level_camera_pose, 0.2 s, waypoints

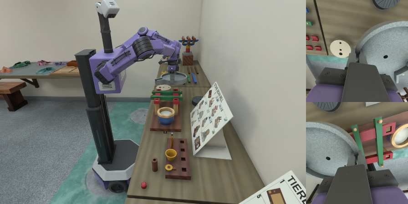R 123 428 1106, 0 100 -1, -20 -1 -98, 11. L 163 428 1295, 0 100 0, -19 0 -98, 12. Base. Camera 1434, -2 47 88, 100 4 0
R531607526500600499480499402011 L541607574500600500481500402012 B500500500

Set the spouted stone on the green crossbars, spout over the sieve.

R533603516500600499508499400000 L529604564500600500509500400000
